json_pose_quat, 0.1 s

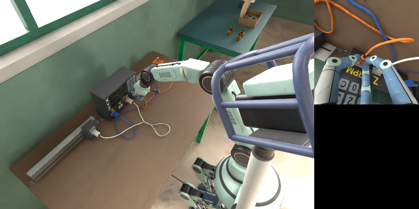R 623 -40 51, 44 0 -90, 0 100 0, 6, tips 0 -23 144, 5 0 145, -4 -1 145. Base. Camera 92 557 885, 35 -55 -76, -84 -55 1
{"arm": {"position": [0.623, -0.040, 0.051], "rotation": [0.227, 0.002, 0.974, 0.001], "gripper": 0.006, "thumb": [0.000, -0.023, 0.144], "index": [0.005, 0.000, 0.145], "middle": [-0.004, -0.001, 0.145]}, "base": [0.000, 0.000, 0.000]}

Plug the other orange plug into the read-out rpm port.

{"arm": {"position": [0.635, -0.039, 0.051], "rotation": [0.231, 0.001, 0.973, 0.001], "gripper": 0.032, "thumb": [0.000, 0.003, 0.130], "index": [-0.031, -0.017, 0.109], "middle": [0.031, -0.018, 0.109]}}
